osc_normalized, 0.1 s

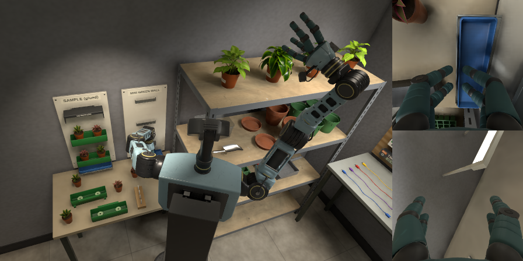R 168 -194 1157, 53 78 33, -65 13 75, 112, tips 19 -66 131, 19 66 131, -19 66 131, -19 -66 131. L 551 377 71, -2 -2 -100, 85 52 -2, 16, tips 19 16 131, 19 -16 131, -19 -16 131, -19 16 131. Base. Camera -650 2 1421, 75 5 -66, 16 -98 11

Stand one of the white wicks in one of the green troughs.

[0.000, 0.000, 0.000, 0.000, 0.000, 0.000, -1.00, 0.000, 0.000, 0.000, 0.000, 0.000, 0.000, 0.000, 0.000, 0.000, 0.000, 0.000, 0.000, -0.114, -0.003, 0.023, 0.000, 0.000, 0.110, 0.71, 0.000, 0.000, 0.000, 0.000, 0.000, 0.000, 0.000, 0.000, 0.000, 0.000, 0.000, 0.000, 0.000, 0.000, 0.000]
